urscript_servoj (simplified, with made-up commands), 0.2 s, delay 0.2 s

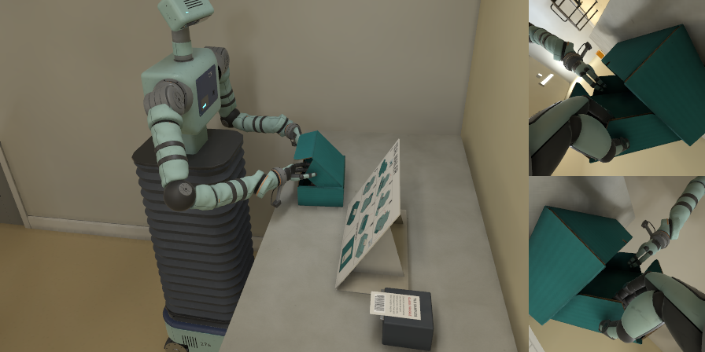R joints 23 51 -55 109 71 13 -119, 464 -100 128, 97 23 -3, -23 97 1, 21, tips 13 22 104, 17 55 106, 3 55 105. L joints -3 22 -21 114 77 -22 -134, 451 113 130, 100 -8 -3, 8 100 -1, 0, tips 11 -32 103, 17 -41 103, 4 -43 102. Torso joints 348. Base. Camera 710 -1494 922, -25 83 -49, 97 25 -7
right: servoj([0.3999, 0.8860, -0.9520, 1.9055, 1.2306, 0.2241, -2.0779])
right: rq_move(190)
right: set_thumb([0.013, 0.022, 0.104])
right: set_index([0.017, 0.055, 0.106])
right: set_middle([0.003, 0.055, 0.105])
left: servoj([-0.0444, 0.3810, -0.3614, 1.9846, 1.3507, -0.3900, -2.3464])
left: rq_move(255)
left: set_thumb([0.011, -0.032, 0.103])
left: set_index([0.017, -0.041, 0.103])
left: set_middle([0.004, -0.043, 0.102])
set_torso([0.348])
set_base([0.000, 0.000, 0.0000])

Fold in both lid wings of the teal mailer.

right: servoj([0.2277, 1.0560, -0.9318, 2.0895, 1.1426, 0.3138, -2.0724])
right: rq_move(178)
right: set_thumb([0.013, 0.020, 0.104])
right: set_index([0.018, 0.059, 0.106])
right: set_middle([0.003, 0.059, 0.105])
left: servoj([-0.0425, 0.3811, -0.3632, 1.9812, 1.3513, -0.3912, -2.3473])
left: set_thumb([0.015, -0.051, 0.095])
left: set_index([0.016, -0.025, 0.094])
left: set_middle([0.004, -0.041, 0.101])
set_base([0.000, 0.000, -0.0002])
